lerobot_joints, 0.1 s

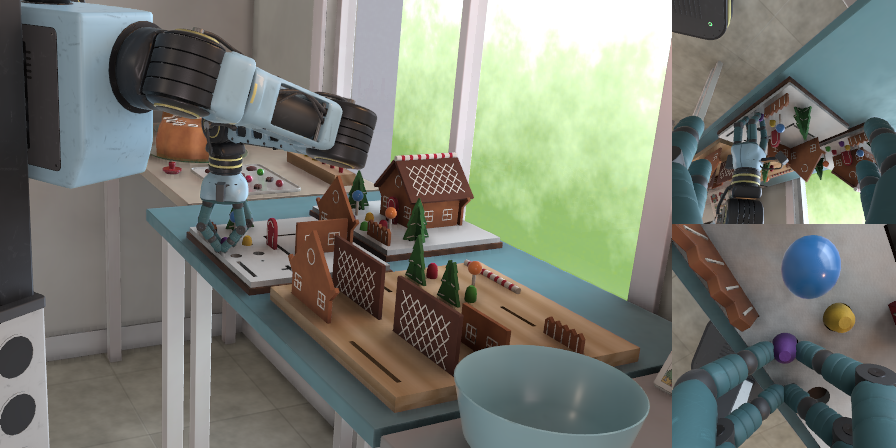R joints 68 26 -90 103 -111 85 -42, 402 -36 856, 0 1 -100, 49 -87 -1, 12, tips 19 -13 130, 19 15 130, -19 5 130, -19 -6 130. L joints 116 83 -111 124 -66 66 51, 414 220 1056, 15 -51 -85, 97 25 2, 112, tips 19 66 131, 19 -66 131, -19 -66 131, -19 66 131. Torso joints 720. Base. Camera -769 -978 1352, 82 49 -29, 53 -85 6
{"right_j1.pos": 68.3, "right_j2.pos": 25.7, "right_j3.pos": -89.9, "right_j4.pos": 102.8, "right_j5.pos": -111.2, "right_j6.pos": 84.6, "right_j7.pos": -41.6, "right_grip.pos": 11, "right_thumb_x.pos": 18.6, "right_thumb_y.pos": -13.4, "right_thumb_z.pos": 130.4, "right_index_x.pos": 18.6, "right_index_y.pos": 14.9, "right_index_z.pos": 130.3, "right_middle_x.pos": -18.6, "right_middle_y.pos": 5.4, "right_middle_z.pos": 130.2, "right_ring_x.pos": -18.6, "right_ring_y.pos": -6.0, "right_ring_z.pos": 130.0, "left_j1.pos": 116.4, "left_j2.pos": 83.3, "left_j3.pos": -110.5, "left_j4.pos": 123.8, "left_j5.pos": -66.0, "left_j6.pos": 66.3, "left_j7.pos": 50.9, "left_grip.pos": 100, "left_thumb_x.pos": 18.6, "left_thumb_y.pos": 66.1, "left_thumb_z.pos": 131.0, "left_index_x.pos": 18.6, "left_index_y.pos": -66.1, "left_index_z.pos": 131.0, "left_middle_x.pos": -18.6, "left_middle_y.pos": -66.1, "left_middle_z.pos": 131.0, "left_ring_x.pos": -18.6, "left_ring_y.pos": 66.1, "left_ring_z.pos": 131.0, "t1.pos": 719.7, "forward.pos": 0.0, "left.pos": 0.0, "turn_left.pos": 0.0}

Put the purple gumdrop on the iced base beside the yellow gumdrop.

{"right_j1.pos": 68.3, "right_j2.pos": 25.9, "right_j3.pos": -89.9, "right_j4.pos": 102.9, "right_j5.pos": -111.3, "right_j6.pos": 84.6, "right_j7.pos": -41.7, "right_grip.pos": 0, "right_thumb_x.pos": 18.6, "right_thumb_y.pos": -13.0, "right_thumb_z.pos": 129.9, "right_index_x.pos": 18.6, "right_index_y.pos": 13.9, "right_index_z.pos": 129.9, "right_middle_x.pos": -18.6, "right_middle_y.pos": 4.3, "right_middle_z.pos": 129.7, "right_ring_x.pos": -18.6, "right_ring_y.pos": -5.1, "right_ring_z.pos": 129.5, "left_j1.pos": 116.4, "left_j2.pos": 83.3, "left_j3.pos": -110.5, "left_j4.pos": 123.8, "left_j5.pos": -66.0, "left_j6.pos": 66.3, "left_j7.pos": 50.9, "left_grip.pos": 100, "left_thumb_x.pos": 18.6, "left_thumb_y.pos": 66.1, "left_thumb_z.pos": 131.0, "left_index_x.pos": 18.6, "left_index_y.pos": -66.1, "left_index_z.pos": 131.0, "left_middle_x.pos": -18.6, "left_middle_y.pos": -66.1, "left_middle_z.pos": 131.0, "left_ring_x.pos": -18.6, "left_ring_y.pos": 66.1, "left_ring_z.pos": 131.0, "t1.pos": 719.7, "forward.pos": 0.1, "left.pos": 0.1, "turn_left.pos": 0.0}
